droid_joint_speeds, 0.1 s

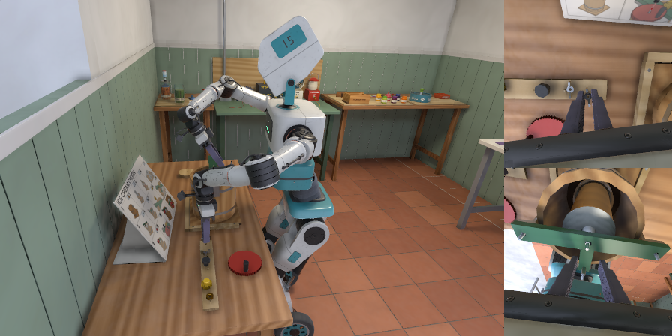R joints 115 -2 -118 70 -30 94 52, 356 20 261, -52 -6 -85, 11 -99 -1, 43. L joints 99 59 -123 112 85 -65 68, 407 295 58, 0 0 -100, 27 -96 0, 15. Torso joints 321. Base. Camera 323 1286 823, -8 -90 -42, -100 7 4

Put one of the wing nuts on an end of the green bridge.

[0.30, 0.49, -0.06, 0.42, -0.17, -0.01, -0.11, 0.66, 0.46, 0.08, 0.21, 0.19, 0.39, -0.50, -0.01, 1.00, 0.000, 0.000, 0.000, 0.00]
